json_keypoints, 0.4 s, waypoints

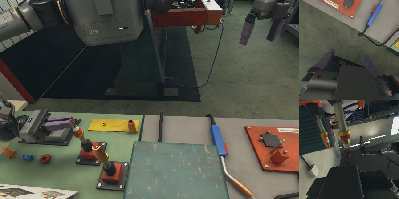R 490 -159 1074, 9 100 0, -100 9 0, 9. L 375 520 1210, 0 0 -100, 0 -100 0, 94. Base. Camera 840 70 1451, -72 8 -69, 17 98 -6
{"right": {"points": [478.7, -278.4, 1074.8, 504.0, -160.3, 1074.2, 475.4, -157.6, 1074.3]}, "left": {"points": [375.3, 520.2, 1330.2, 375.4, 463.3, 1210.2, 375.5, 577.3, 1210.2]}, "base": [0.0, 0.0, 0.000]}

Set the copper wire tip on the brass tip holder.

{"right": {"points": [479.4, -279.4, 1070.5, 500.4, -160.8, 1069.6, 480.4, -159.0, 1069.7]}}
